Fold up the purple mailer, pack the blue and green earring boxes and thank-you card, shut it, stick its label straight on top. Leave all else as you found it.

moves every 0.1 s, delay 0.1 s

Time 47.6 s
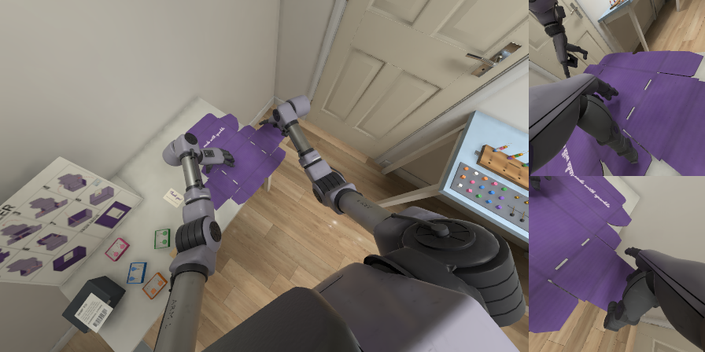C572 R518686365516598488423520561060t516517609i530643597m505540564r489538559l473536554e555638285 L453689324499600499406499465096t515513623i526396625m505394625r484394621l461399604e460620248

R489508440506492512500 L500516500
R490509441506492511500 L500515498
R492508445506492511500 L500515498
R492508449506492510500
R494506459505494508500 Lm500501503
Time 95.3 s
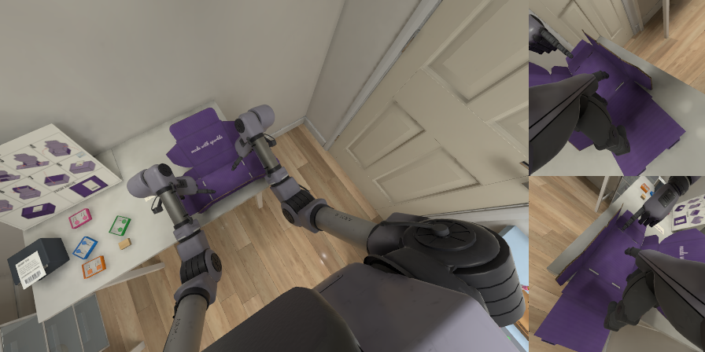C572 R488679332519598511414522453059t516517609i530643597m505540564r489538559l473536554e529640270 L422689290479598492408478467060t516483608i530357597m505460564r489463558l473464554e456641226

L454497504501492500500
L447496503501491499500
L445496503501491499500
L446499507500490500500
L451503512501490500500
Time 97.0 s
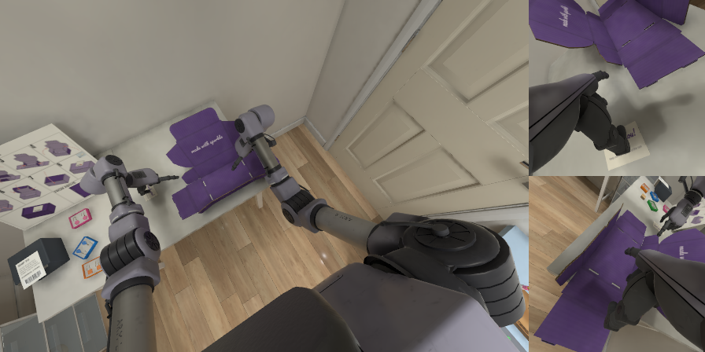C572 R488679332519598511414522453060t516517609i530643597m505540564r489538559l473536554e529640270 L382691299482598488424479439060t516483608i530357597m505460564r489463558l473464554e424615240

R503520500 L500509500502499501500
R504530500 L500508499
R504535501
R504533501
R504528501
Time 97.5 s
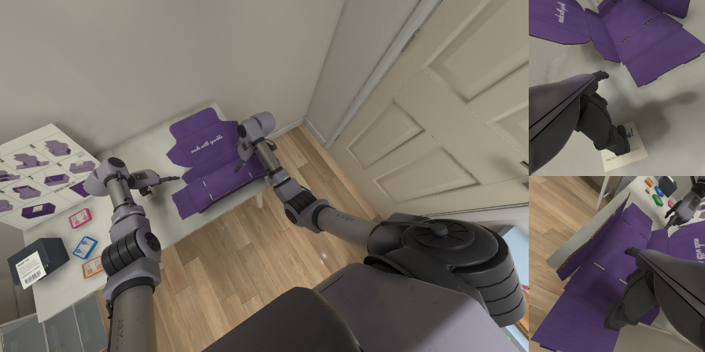C572 R489690332520598510414522453059t516517609i530643597m505540564r489538559l473536554e531642270 L382694299482598490424479438060t516483608i530357597m505460564r489463558l473464554e424615240

R504521502
R504517502
R503516500i499494508
R503516499i499488514
R502514498502501496500i499488515
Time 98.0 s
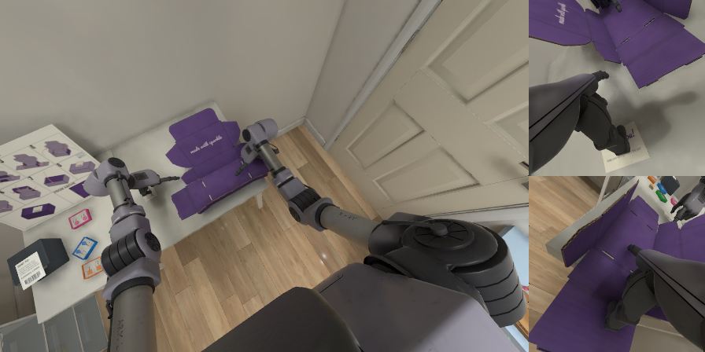C572 R491699333516598509414519452063t516518608i531650587m505540564r489538559l473536554e535642271 L382694300482598490424479438060t516483608i530357597m505460564r489463558l473464554e424615240

hold
hold
hold
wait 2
L499500497
hold
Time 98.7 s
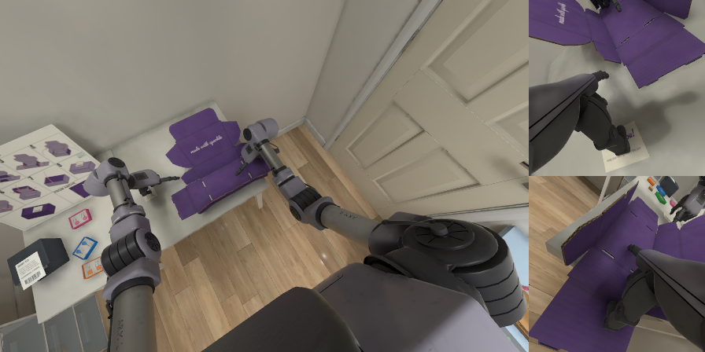C572 R491699334515598509414518452063t517517608i531650587m505540564r489538559l473536554e535642272 L382694300482598490424479438060t516483608i530357597m505460564r489463558l473464554e424615240

hold
hold
L509500502499501499500
L518500504497502498500
L523499497
L521497487499500499500
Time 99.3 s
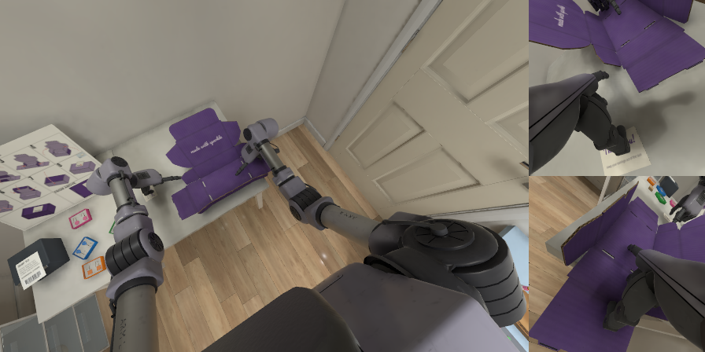C572 R491699334515598509414518452063t517517608i531650587m505540564r489538559l473536554e535642272 L386694300483598488423479439060t516483608i530357597m505460564r489463558l473464554e426617240

L520497479
L525493477500496500500
L534489473499492500500
L544489477499490499500
L548491488499489499500i500499499
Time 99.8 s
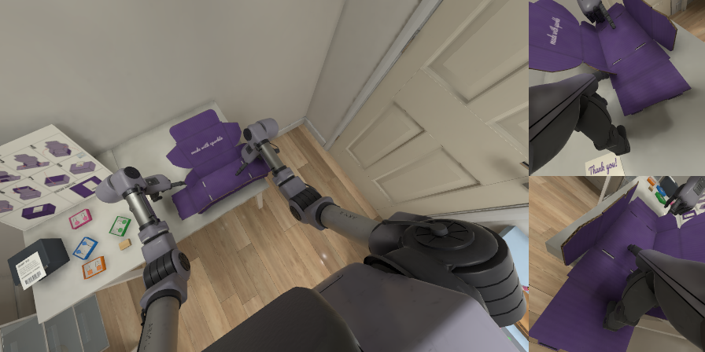C572 R491699334515598509414518452063t517517608i531650587m505540564r489538559l473536554e535642272 L398691291484598487427479435059t516483608i530357597m505460564r489463558l473464554e439637224

L542496501500489500500
L534501510500490500500i500498497
L525505514500492499500i500497497
L516507514499494499500
L510507512499496500500
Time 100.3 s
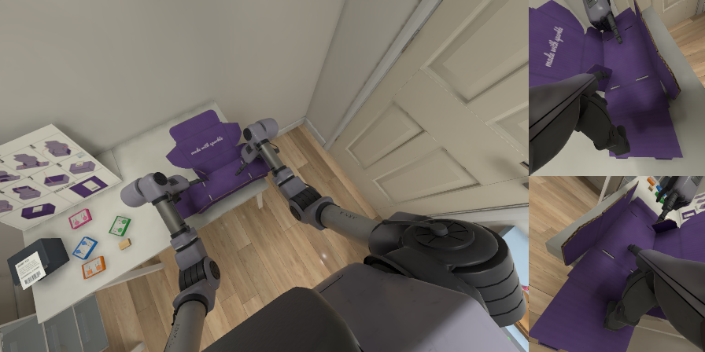C572 R491699334516598509414518452063t517517608i531650587m505540564r489538559l473536554e535642272 L418689292487598484440480423060t516483608i530356596m505460564r489463558l473464554e457644221

L506505510500497500500i500501501
L501502502500499500500i500499498
L494497491500502500500i500498496
L485493483500506500500i500499498
L476492478500509500500i500503503
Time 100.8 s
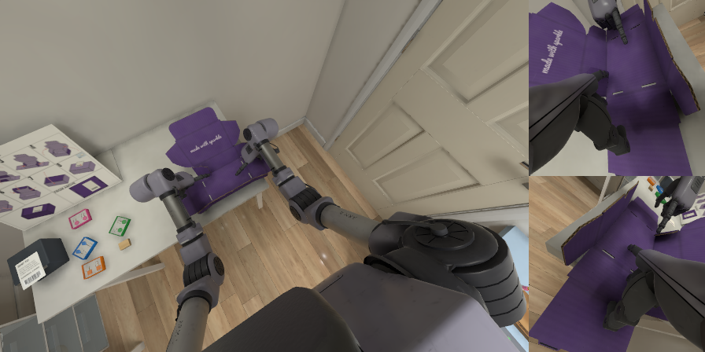C572 R491699334515598509414518452063t517517608i531650587m505540564r489538559l473536554e535642272 L421690295488598483442479421061t516483608i531354593m505460564r489463558l473464554e458643223

L470494480500509500500i499506508
L468498485500509500500i500504505
L477501483i500501501
L489502472499500500500i500499499
L501501457499495500500i500498498
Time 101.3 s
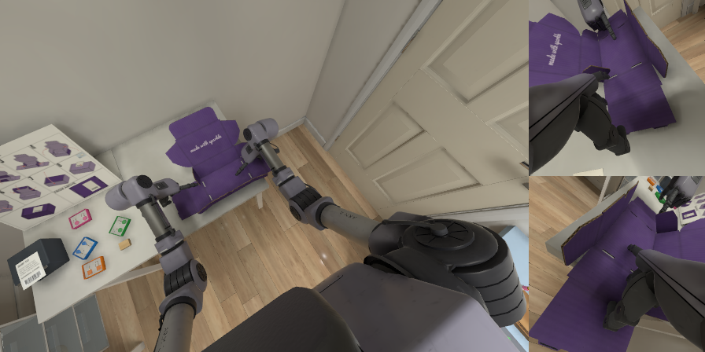C572 R491699334516598509414518452063t517517608i531650587m505540564r489538559l473536554e535642272 L407688287486598486431480430059t516483608i530359599m505460564r489463558l473464554e446643218

L504499447499493500500i500499499
L506498441499492500500
L509498441500491500500
L516501444500491500500
L523506447500491499500
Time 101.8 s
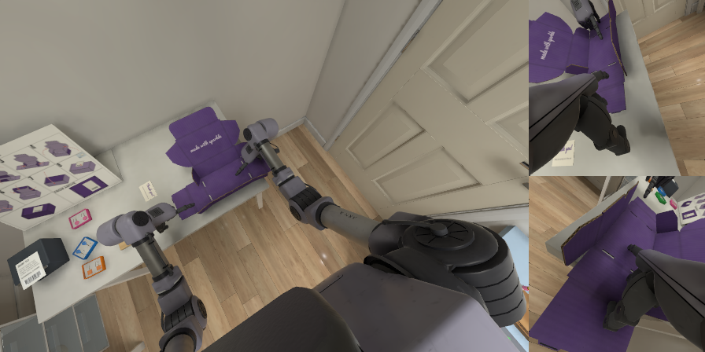C572 R491699334515598509414518452063t517517608i531650587m505540564r489538559l473536554e535642272 L409687261487598484441479422060t516483608i530357597m505460564r489463558l473464554e447651190

L525510472500493499500
L521510507
L508508536500501500500
L490506546499504500500
L487505551499508500500
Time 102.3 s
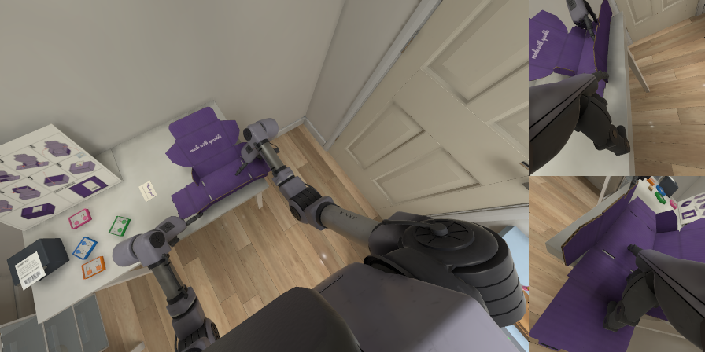C572 R491699334516598509414518452063t517517608i531650587m505540564r489538559l473536554e535642272 L419691254489598483447480417060t516483608i530357597m505460564r489463558l473464554e457653181

L500502553500511500500
L517501547500513500500i500499499
L526501535500515501500
L527502521500515501500
L525502508501512500500i500498498
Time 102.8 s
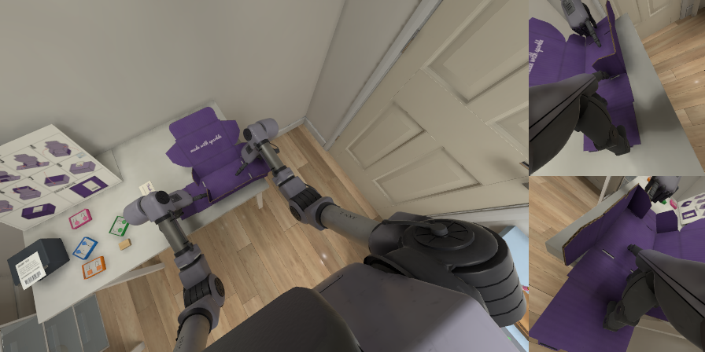C572 R491699334515598509414518452063t517517608i531650587m505540564r489538559l473536554e535642272 L422693278486598485432479430059t516483608i530358598m505460564r489463558l473464554e460649210

L520502499501508500500
L515503495500504499500
L504502496500500499500
L491500497499496500500i500500501
L478498495499491501500i500501501
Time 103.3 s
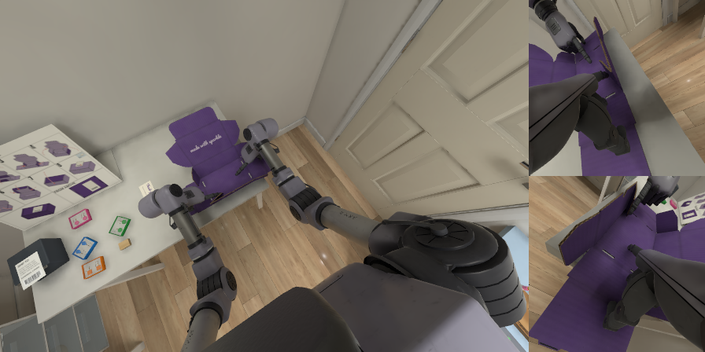C572 R491699334516598509414518452063t517517608i531650587m505540564r489538559l473536554e535642272 L431694281485598488423480439060t516483608i530356596m505460564r489463558l473464554e467649213

L470497491500487501500i500502502
L469498483500486500500i501496494
L474499476500488500500i501495493
L484500480500492500500i501495494
L493500489
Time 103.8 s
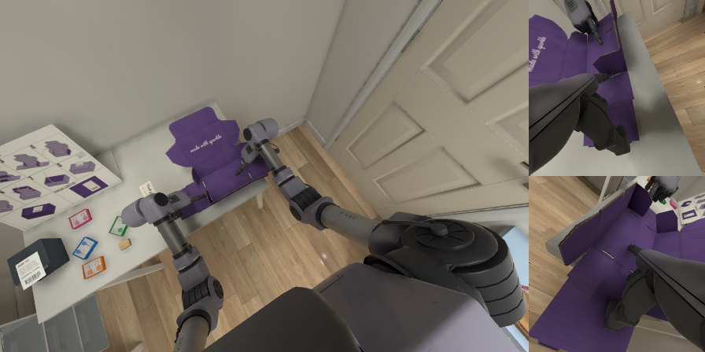C572 R491699334515598509414518452063t517517608i531650587m505540564r489538559l473536554e535642272 L418693275487598484437479425060t516483608i530356597m505460564r489463558l473464554e457650205

Li500499498
Li500501501
Li500502503
hold
R501508497 L496500500501501500500
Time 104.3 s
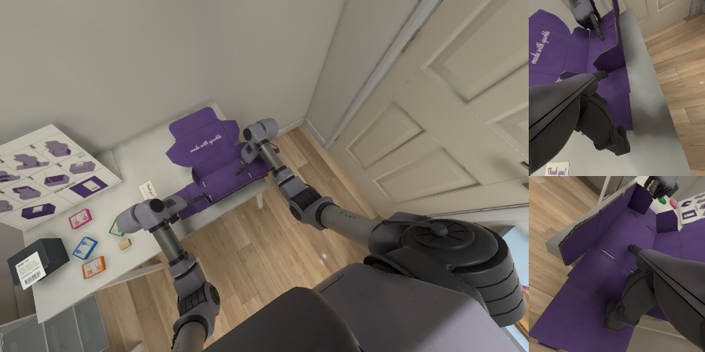C572 R491699334515598509414518452063t517517608i531650587m505540564r489538559l473536554e535642272 L416693272487598484440479423060t516483608i530355595m505460564r489463558l473464554e455651203

R499498495 L489497505503504499500
R498487498i499491512 L486494515503509499500i500500499
R501475507i499487514 L489491529502516499500
R510473523502501496500i498487513 L500494537500520500500i500500499
R521484539501502497500i500498502 L513503538499519501500
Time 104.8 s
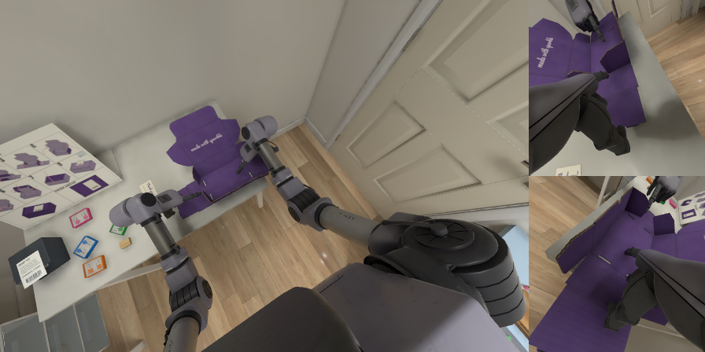C572 R491694334518598509414520453058t516517609i530640600m505540564r489538559l473536554e534642272 L412690279487598488430482431060t516483608i530357597m505460564r489463558l473464554e449648210

R530496546499502499500i501506494 L518514528498514502500i500500501
R534500548499502500500i501508492 L513522514498507501500
R531500548500502500500i501505495 L503523503
R523502546501502500500 L496520498
R514506541501503501500i500501499 L496517497i500499498
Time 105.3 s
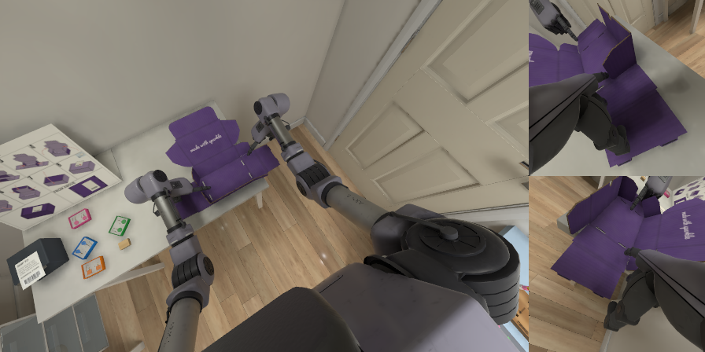C572 R505690356520598508413522456059t516517609i530642598m505540564r489538559l473536554e541633291 L417697290484598489417480447060t516483608i530355595m505460564r489463558l473464554e451642223

R504510534501503502500 L498517496i500499498
R497511524503504502500 L499515496i500502503
R493510516506506502500 Li499509512
R493509508506506502500 Li498512515
R497506503
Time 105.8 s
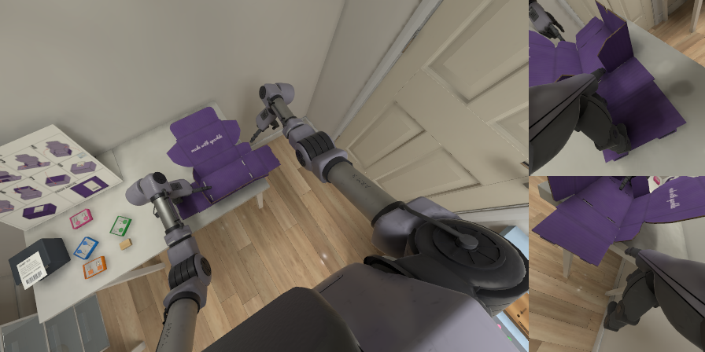C572 R507694372518598511410521463060t516517609i530643597m505540564r489538559l473536554e538616306 L415700290484598490417481448062t518481607i531349586m505460564r489463558l473464554e450642223

Li498512515
hold
Li498512515
hold
hold
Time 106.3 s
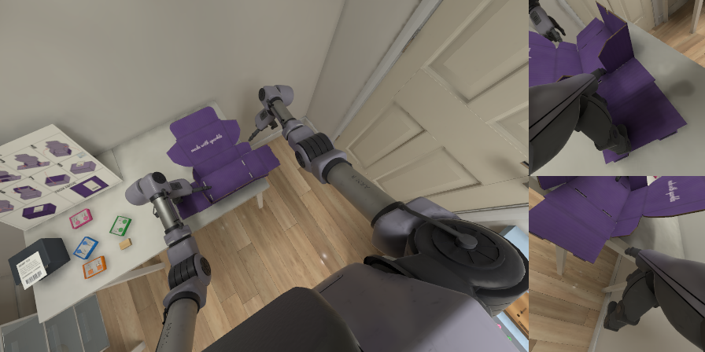C572 R505695374517598513408521466060t516517609i530643597m505540564r489538559l473536554e538617306 L415699291485598491417482448063t518482607i531350588m505460564r489463558l473464554e450642223

R502501499
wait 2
R502500499
hold
R501500498
R498500493498500499500
R495500486495499498500
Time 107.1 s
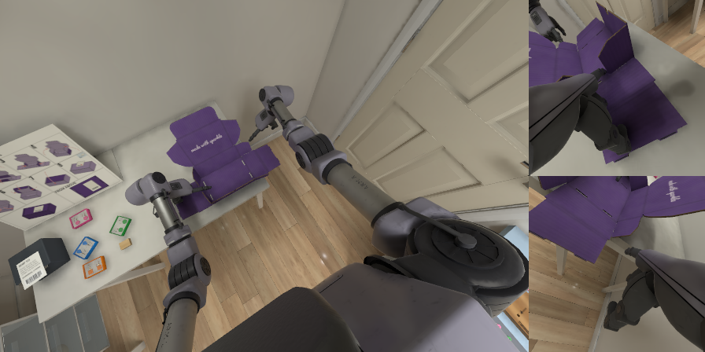C572 R506695373517598513408521466060t516517609i530643597m505540564r489538559l473536554e538618305 L415699291485598491417483448063t518483607i531350588m505460564r489463558l473464554e450642223

R496497478495497498500
R499494471497497499500
R503493464498500500500
R505489459499505500500
R504486455499508500500i500501499
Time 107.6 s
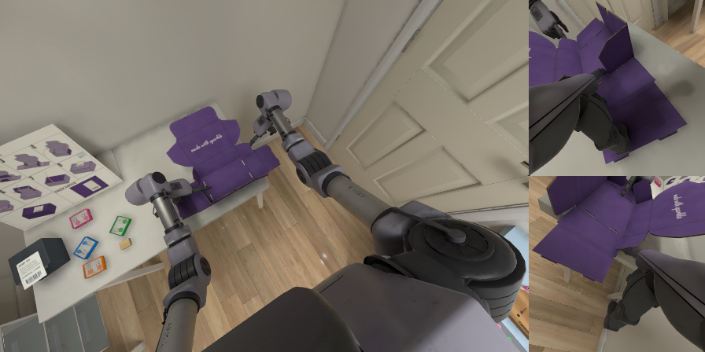C572 R504692362519598509410521463059t516517609i530643598m505540564r489538559l473536554e541630295 L415699291485598491417483448063t518483607i531350588m505460564r489463558l473464554e450642223

R494488453499511500500i500501498
R483491458499511500500i500502496
R475498466499511500500i501504494
R475504478499509499500
R478507488500507499500
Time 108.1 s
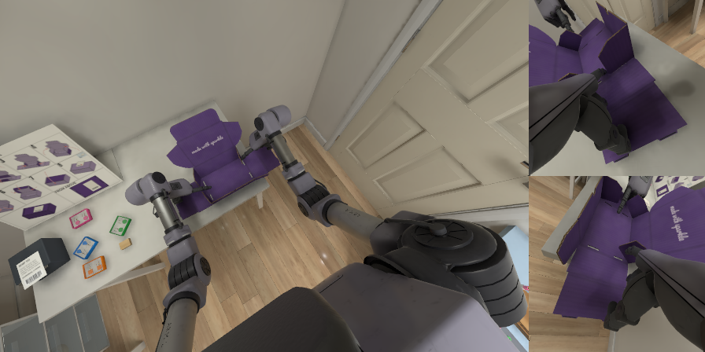C572 R498687341520598505404520480060t516517609i530644596m505540564r489538559l473536554e541644273 L415699291485598491417483448063t518483607i531350588m505460564r489463558l473464554e450642223

R482507494500505500500i500500501
R487507497500504500500i499495507
R493505499
R505499500500499500500i499494507
R517494503500496500500
